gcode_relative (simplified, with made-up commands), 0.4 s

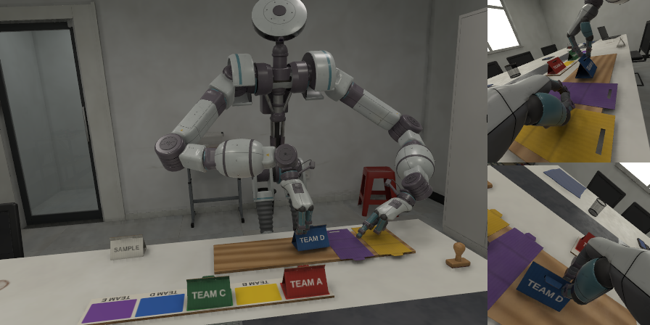R 542 -83 94, -12 0 -99, 99 0 -12, 0, tips 21 47 154, 30 67 155, 6 68 155. L 515 201 14, -14 -39 -91, -59 77 -24, 0, tips 44 -96 117, 40 -136 149, 7 -50 80. Base. Camera 1549 -427 564, -97 15 -21, 16 99 -6

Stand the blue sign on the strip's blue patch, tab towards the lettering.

T1 G91 G1 X-0.6 Y-0.1 Z3.6 A0.0 B0.0 C0.0 S0.0
